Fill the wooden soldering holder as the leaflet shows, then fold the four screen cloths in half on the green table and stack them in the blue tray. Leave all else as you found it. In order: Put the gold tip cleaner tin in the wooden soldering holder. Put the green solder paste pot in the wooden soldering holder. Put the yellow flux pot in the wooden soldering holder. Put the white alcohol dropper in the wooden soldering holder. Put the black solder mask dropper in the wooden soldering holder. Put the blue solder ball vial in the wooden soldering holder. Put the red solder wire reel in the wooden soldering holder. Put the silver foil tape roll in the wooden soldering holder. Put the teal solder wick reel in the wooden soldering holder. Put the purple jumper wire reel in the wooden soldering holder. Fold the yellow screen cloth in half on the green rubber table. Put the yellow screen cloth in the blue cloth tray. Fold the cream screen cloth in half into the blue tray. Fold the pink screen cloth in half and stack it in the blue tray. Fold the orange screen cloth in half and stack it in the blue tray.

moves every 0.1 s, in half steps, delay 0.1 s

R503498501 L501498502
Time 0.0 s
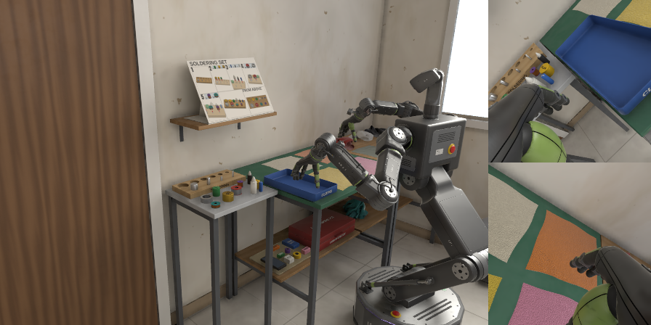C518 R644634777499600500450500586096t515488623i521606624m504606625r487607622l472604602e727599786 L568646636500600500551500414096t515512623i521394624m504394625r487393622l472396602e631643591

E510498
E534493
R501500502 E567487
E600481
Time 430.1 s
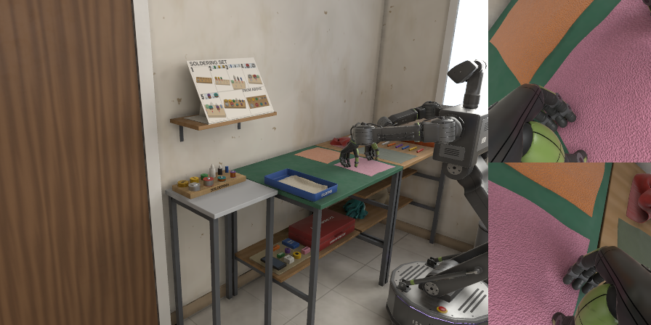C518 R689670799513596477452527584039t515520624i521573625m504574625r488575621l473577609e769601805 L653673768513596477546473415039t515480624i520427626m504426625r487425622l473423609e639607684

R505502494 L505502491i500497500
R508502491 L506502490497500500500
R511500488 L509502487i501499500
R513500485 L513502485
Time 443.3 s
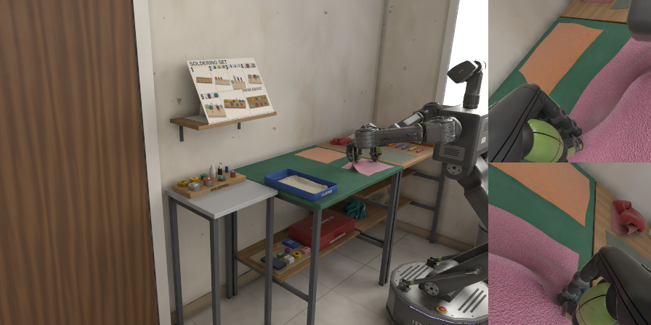C518 R691671795500600500446499584000t513538622i521544623m504554624r487547622l472549609e772602806 L656664766500600502542502409000t515464626i521450625m504451627r487453622l472451609e636608672

R502478501502502501500 L500498497
R502480501t502501502i500502501m500498502
hold
Rt502503501i500505501m500497501r500504500l500504500
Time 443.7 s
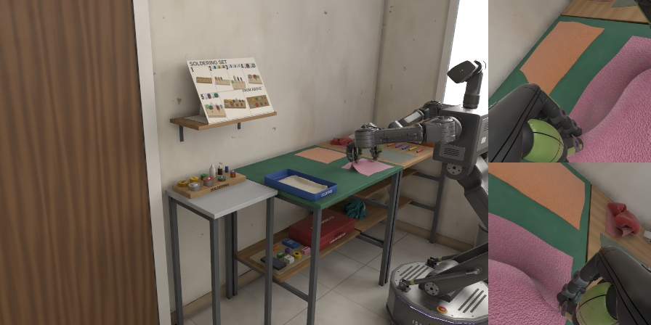C518 R691668796499600501447499585000t514538624i521547625m504553625r487547622l472549609e773600807 L655664766499600501543501410000t515464626i521450625m504451627r487453622l472451609e636608672

Rt501506500m500497500
Rt502505499i499500500m500499499
Rt501501499i500505502m500503500r500504500l500504501
Rt501492500i500511502m500512501r500508500l499509501
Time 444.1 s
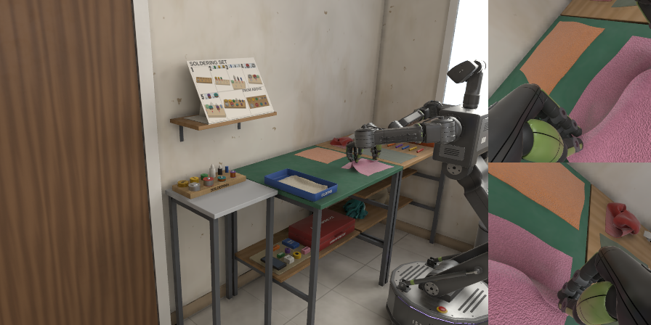C518 R691668796499600501447499585000t514540624i521552626m504553625r487552622l472555610e773600807 L655664766499600501543501410000t515464626i521450625m504451627r487453622l472451609e636608672

Rt501483501i500518501m500519501r500519501l499517501
Rt501482500i500520499m500514499r500521500l500515500
Ri500515498m500511499r500514499
Rl501507499
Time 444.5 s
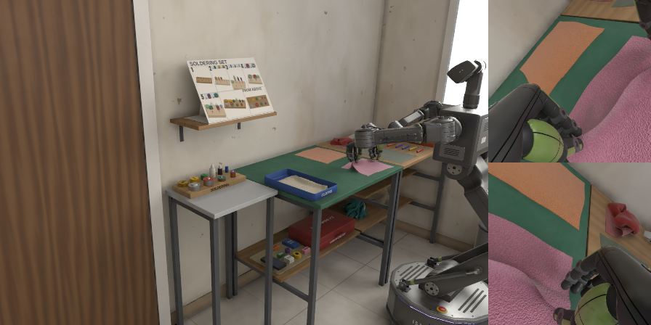C518 R691668796499600501447499585035t515522624i521572626m504572625r487573621l472571610e773600807 L655664766499600501543501410000t515464626i521450625m504451627r487453622l472451609e636608672

Rr500501500l501505499
hold
hold
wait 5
R501496498497500497500
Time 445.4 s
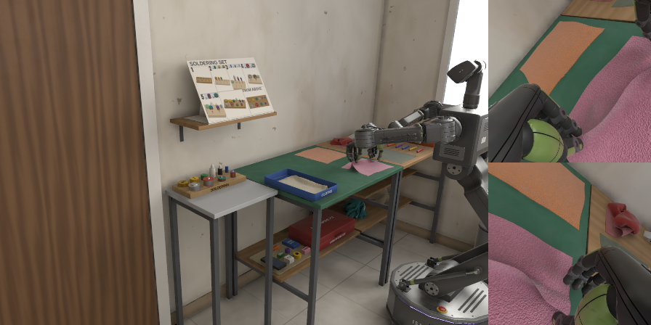C518 R691668796499600501447499585038t515520624i521574626m504573625r487574622l473576609e773600807 L655664766499600501543501410000t515464626i521450625m504451627r487453622l472451609e636608672

R503496497491500495500
R501496496487500491500
R502498494482502490500
R502502494484502491500
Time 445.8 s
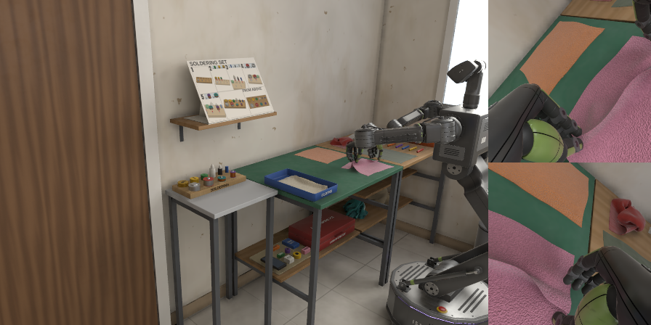C518 R691667795504600494448508585038t515520624i521574626m504573625r487574622l473576609e772600807 L655664766499600501543501410000t515464626i521450625m504451627r487453622l472451609e636608672

R504506495
R503508497
R503510497
R504508498
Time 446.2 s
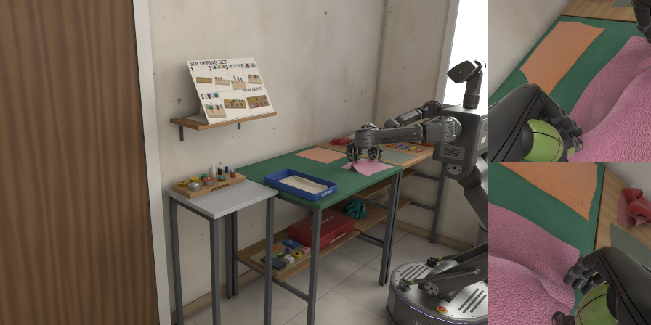C518 R692669794507599488449514585038t515520624i521574626m504573625r487574622l473576609e772601806 L655664766499600501543501410000t515464626i521450625m504451627r487453622l472451609e636608672

R504506498
hold
hold
hold
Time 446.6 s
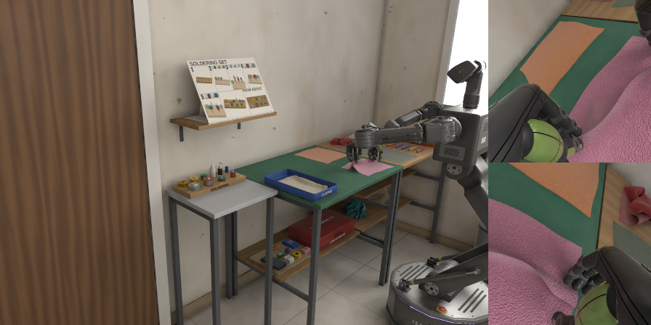C518 R692671794507599488448514585038t515520624i521574626m504573625r487574622l473576609e772601806 L655664766499600501543501410000t515464626i521450625m504451627r487453622l472451609e636608672

R500500500
R501504498
R501504498
R501502498
hold
R503502497
